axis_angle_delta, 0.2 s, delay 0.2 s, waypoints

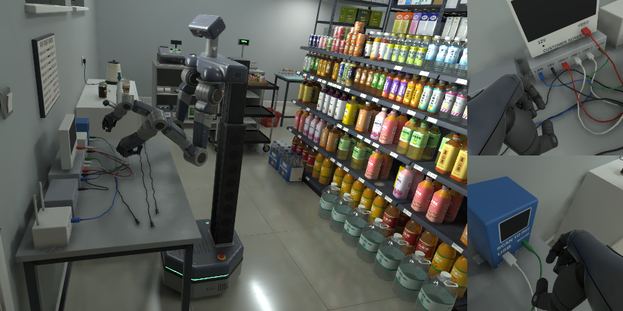R 560 -251 92, 33 14 -93, 38 -93 -1, 14, tips 17 27 107, 17 68 107, 7 44 74, -10 40 66, -21 39 59. L 440 269 154, -1 -34 -94, -100 0 1, 9, tips 18 -30 106, 18 -64 108, 6 -44 74, -10 -40 66, -21 -40 59. Base. Camera 472 1708 752, -32 -87 -37, -95 30 10

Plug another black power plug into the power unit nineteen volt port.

right position: -1.5 -0.4 0.8; rotation: 0.01 0.01 1.00 9.0; gripper: 1.4; thumb: 0.0 0.0 0.0; index: 0.0 0.0 0.0; middle: 0.0 0.0 0.0; ring: 0.0 0.0 0.0; little: 0.0 0.0 0.0
left position: 0.0 0.0 0.1; rotation: 0.32 -0.44 0.84 0.3; gripper: 0.9; thumb: 0.0 0.1 0.0; index: 0.0 0.0 0.0; middle: 0.0 0.0 0.0; ring: 0.0 0.0 0.0; little: -0.1 0.0 -0.1
base: 0.0 0.0 0.0
